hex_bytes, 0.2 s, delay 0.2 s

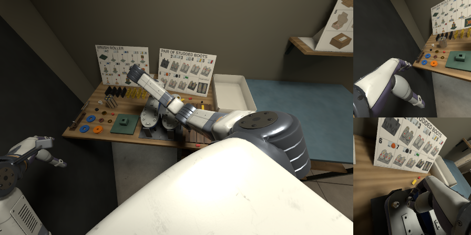R -123 535 575, -2 100 0, 78 2 63, 4, tips 15 33 125, 16 59 126, 7 45 62, -10 43 56, -22 42 51. L -437 418 146, -5 98 20, 69 18 -70, 96, tips 15 12 123, 21 -106 124, 4 -106 125, -13 -107 122, -28 -104 102. Base. Head -40 54. Camera 672, 0 81 58, 100 0 0

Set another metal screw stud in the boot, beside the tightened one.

7FE80180E8007E782EFFF800800800800800800800800800800800800800800800800800800800800800000800800800800800800800800800800800800800800800800800800800800
